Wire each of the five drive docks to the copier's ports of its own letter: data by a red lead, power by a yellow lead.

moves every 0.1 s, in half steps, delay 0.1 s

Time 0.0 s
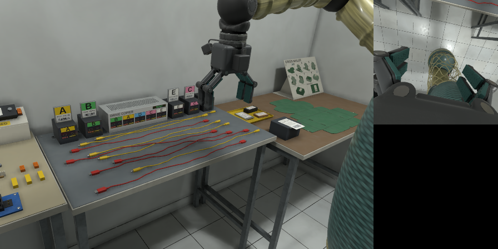C524 R524557418500600500586500551112e615487496

hold
B500500503
B500500510
B500500519
B500500529
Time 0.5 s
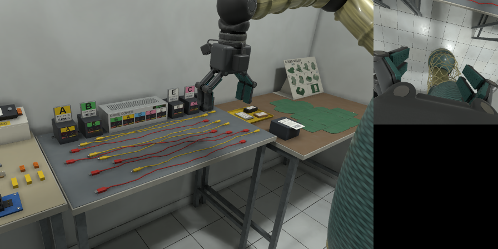C524 R523557415500600500584500554112e611487496

R497500497 B500500538
B500500547
R500500497 B500500555
B500500562
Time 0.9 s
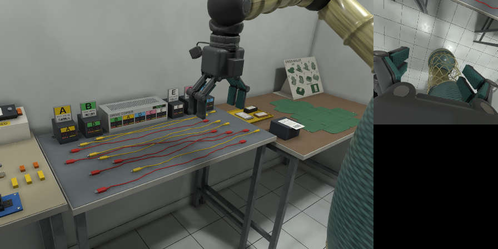C524 R516557399500600500576500565112e593487491

B500500567
R499500498 B500500572
B500500577
B500500579
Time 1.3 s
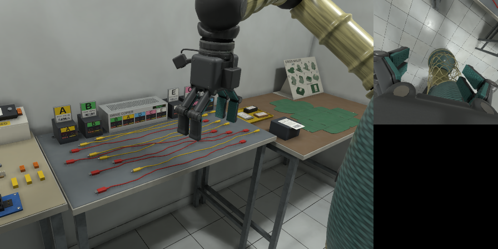C524 R511557373500600500560500580112e565487479

B500500580
B500500581
B500500581
B500500578
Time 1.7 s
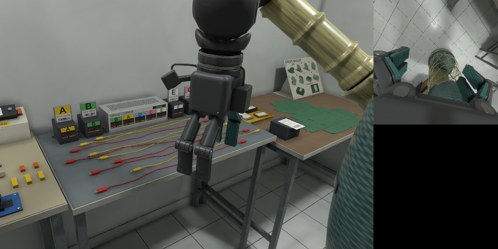C524 R511557343500600500539500592112e538487459

B500500575
B500500570
B500500565
B500500558
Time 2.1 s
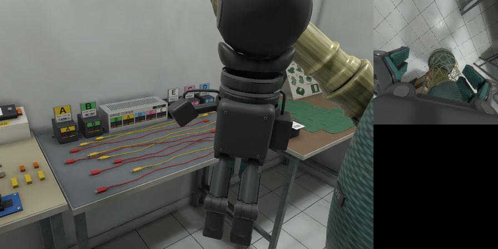C524 R518557317500600500519500598112e519487437

B500500551
B500500543
B500500534
R500500502 B500500525
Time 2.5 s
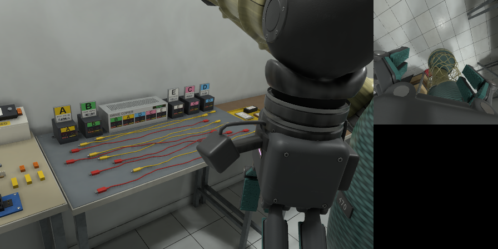C524 R524557302500600500505500600112e510487421

B500500515
R500500504 B501500504
B508500491
B521500476
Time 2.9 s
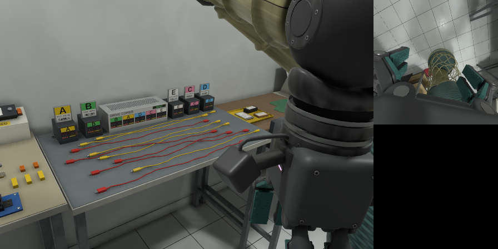C524 R525557301499600500504500600112e508487420

B534499462
B545498449
R496500504 B553497441
B558497437
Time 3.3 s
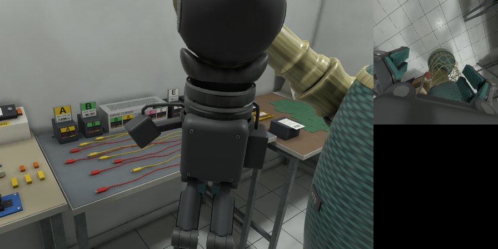C524 R498557319500600500518500598112e499487439

B559497437
B556497439
B550497445
B540498456
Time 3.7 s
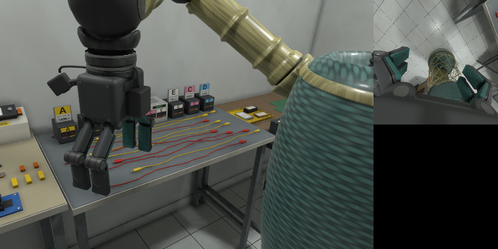C524 R469557347500600500536500593112e492487465

B528499471
B515499486
R504498493
hold
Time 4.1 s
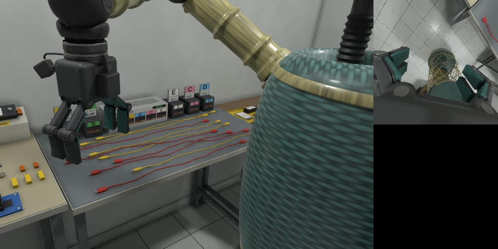C524 R461557357500600500541500591112e490487473

hold
hold
hold
hold
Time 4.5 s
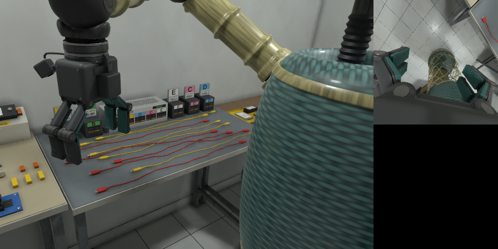C524 R461557357500600500541500591112e490487473

B500500500
R500506500e500506500
R498522501e500522500
R500538500e500538500
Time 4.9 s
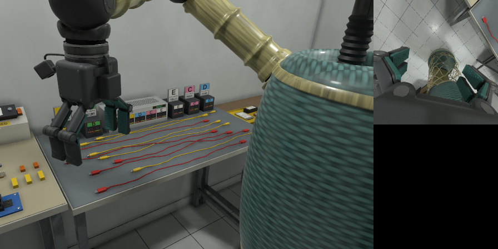C524 R461559356500600500541500591112e490489473

R502546499e500546500
R500550500e498546501
R500546500e498544501
R500536500e502538499
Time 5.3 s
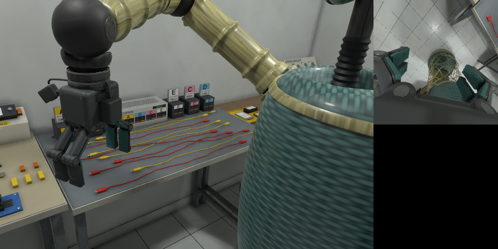C524 R461570356500600500541500591112e490499473

R502518499e504524499
hold
hold
hold
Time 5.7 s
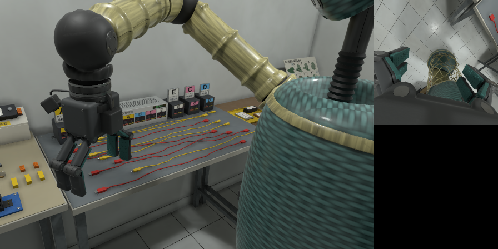C524 R461572356500600500541500591112e490502473

hold
hold
E488501
E462504
E428507
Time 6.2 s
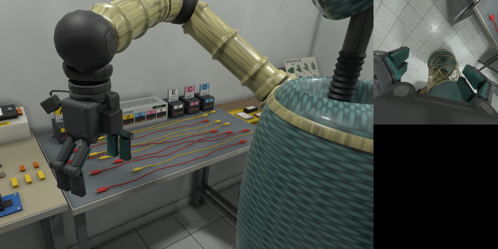C524 R461572356500600500541500591112e490502473

E397510
E379511
E379512
E396510
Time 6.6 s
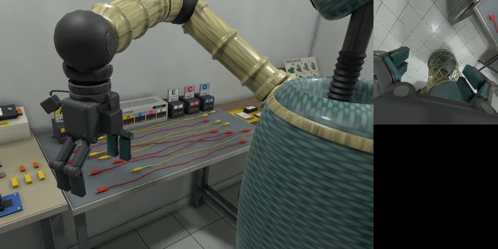C524 R461572356500600500541500591112e490502473

E428507
hold
hold
hold
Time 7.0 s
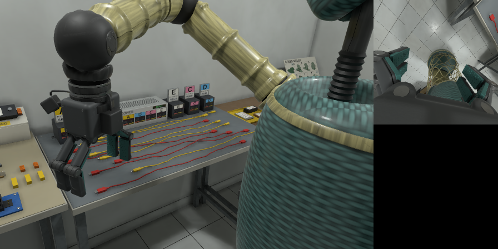C524 R461572356500600500541500591112e490502473

hold
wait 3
R498500499
hold
R495500497498502503500
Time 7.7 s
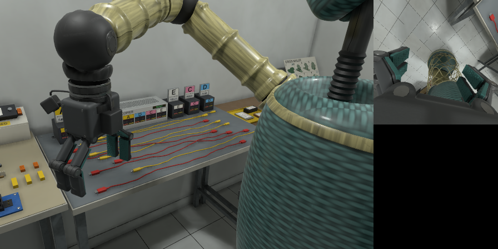C524 R461572356500600500541500591112e490502473

R490502497497504505500
R489502496494506506500
R484502495493508508500e499506509
R479500492492508509500e498508508
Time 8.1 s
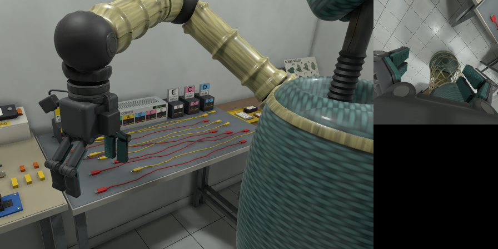C524 R459572355496600497544505590112e490502474

R477500491491508511500e499506509
R474500489490510513500e499506509
R471498490487512514500e499506509
R466498487485514514500e501506510
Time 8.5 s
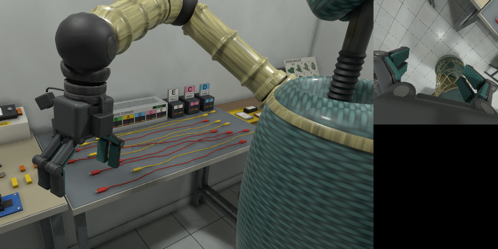C524 R453572353487599491549515586112e490504475

R464496486484514516500e502508513
R462494485483514518500e501510514
R461490484480514518500e500510516
R459488483478514517500
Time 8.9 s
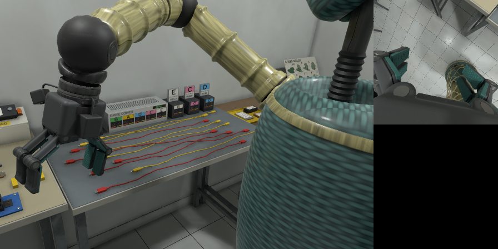C524 R445571350474595481555531577112e490506478

R458484480475514518500
R458480480473512519500
R461476479471512518500e501516522
R463472480468512518500
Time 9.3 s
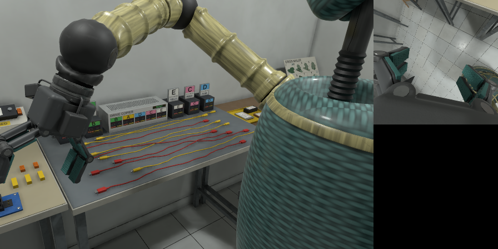C524 R436567346460585467557552564112e491508482

R465470477467510517500
R468464476465506516500
R472460477463504515500e504516525
R475458479461502514500e506512525
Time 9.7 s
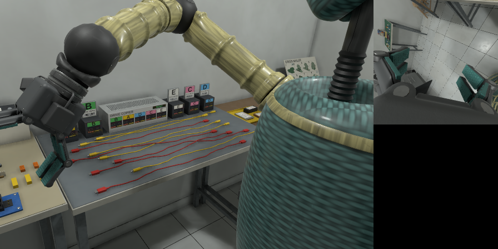C524 R429560341448569450553572544112e491511486

R485456478461500514500e504516525
R493454477461496512500e504520525
R500452479460492509500e504520525
R509452480462488510500e504520525
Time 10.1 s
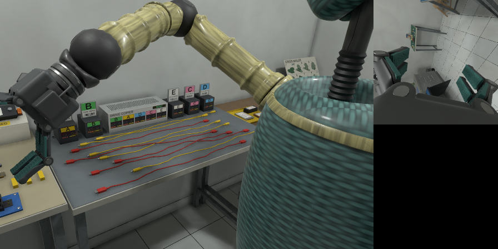C524 R426551336443547433546586522112e492514491

R519452479464484509500e504520525
R528456479466478506500e505520524
R539458481469474505500e506518522
R550460483475472506500e505514519
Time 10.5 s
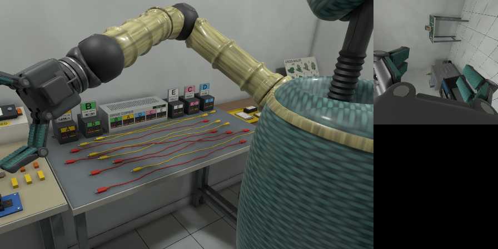C524 R431540332451525416540592504112e493517496

R560464482481468509500e506510517
R568470482487464511500e506504513
R575480483492462509500
R580486487498462511500e508496507
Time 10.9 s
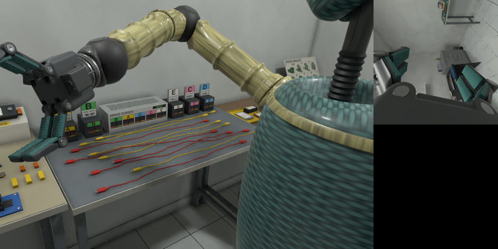C524 R444533329472512405533594502112e495518499

R584498491505460512500e510490503
R584510498512460512500e511486504
R576520510518462513500e510488506
R563530528523464511500e516490512
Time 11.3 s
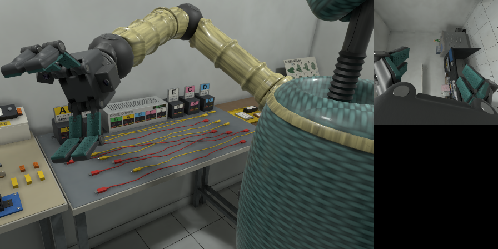C524 R462534328498516401523596515112e497515500

R543538553528470507500e525492524
R509542587531482502500e539498544
R473534617529496498500e553504564
R450522628522508494500e559512569
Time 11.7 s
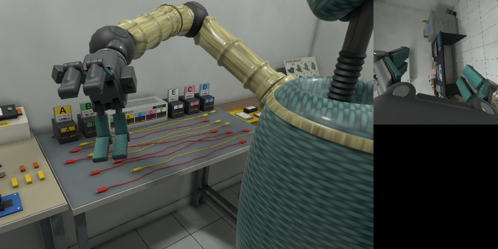C524 R468542342514535408515592537112e505516509

R440514630517514491500e561516570
R441512628513518489500e563520567
R446510628512520488500e565522564
R450512633511522485500e567524563
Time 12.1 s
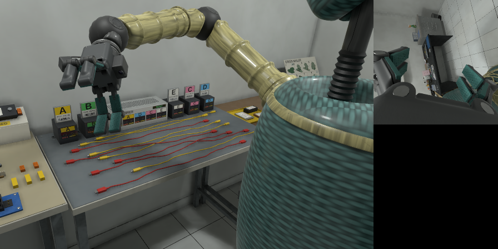C524 R456546370507545411525585545112e519521524

R455512636509522484500e570524559
R461516637508522486500e572526556
R466520638508522486500e573528554
R474522640507522483500e573528550
